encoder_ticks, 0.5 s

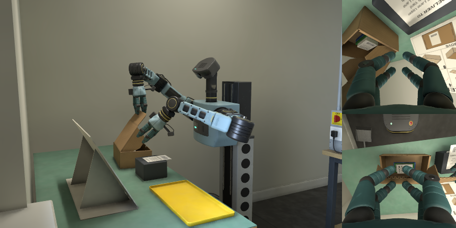R joints 131 11 -102 67 -48 104 147, 449 -26 260, -7 0 -100, 0 100 0, 13, tips 19 -15 131, 19 14 131, -19 14 131, -19 -15 131. L joints 90 75 -70 128 -94 63 109, 490 187 165, 59 -40 -70, 59 81 4, 13, tips 19 14 131, 19 -15 131, -19 -15 131, -19 14 131. Torso joints 535. Base. Camera 815 1548 456, -32 -94 -13, -95 32 -1
3540,2169,882,2814,1502,3234,3724,13,19,-15,131,19,14,131,-19,14,131,-19,-15,131,3073,2904,1248,3506,976,2761,3291,13,19,14,131,19,-15,131,-19,-15,131,-19,14,131,535,0,0,2048

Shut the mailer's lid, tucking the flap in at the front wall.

3547,2236,884,2987,1510,3163,3805,13,19,-14,131,19,14,131,-19,15,131,-19,-15,131,3035,2672,1206,3092,1143,2743,2806,13,19,14,131,19,-15,131,-19,-15,131,-19,14,131,536,0,0,2048
